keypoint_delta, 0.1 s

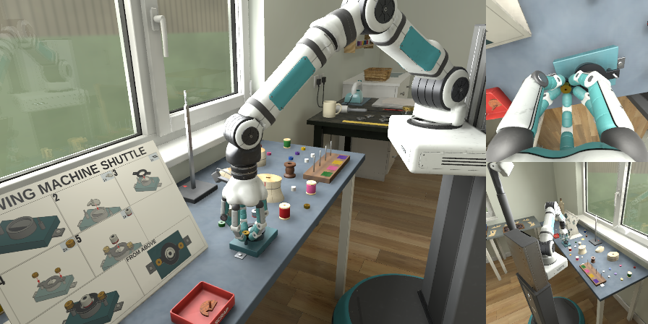R -7 453 726, 0 100 0, 99 0 -16, 22, tips 0 -19 147, 18 -6 147, 11 15 147, -11 15 146, -18 -6 147. Base. Camera 506, -1 35 94, 100 3 0

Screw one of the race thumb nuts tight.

R500500500509501499491501502t500505500i495502500m497495500r502497500l504501500 B500500500
